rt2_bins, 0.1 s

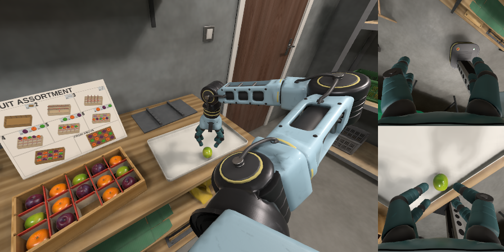R 246 -553 95, -1 0 -100, -94 -34 1, 44, tips 19 -30 131, 19 30 131, -19 30 131, -19 -30 131. L 320 384 297, 0 0 -100, 0 -100 0, 112, tips 19 66 131, 19 -66 131, -19 -66 131, -19 66 131. Base. Head -62 38. Camera 91 -77 558, 37 -70 -61, -89 -46 0

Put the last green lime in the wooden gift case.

0 128 128 119 128 128 133 154 128 128 128 128 128 128 128 128 128 128 128 128 128 128 128 128 128 128 0 128 128 128 128 128 128 128 128 128 128 128 128 128 128 128 128 128
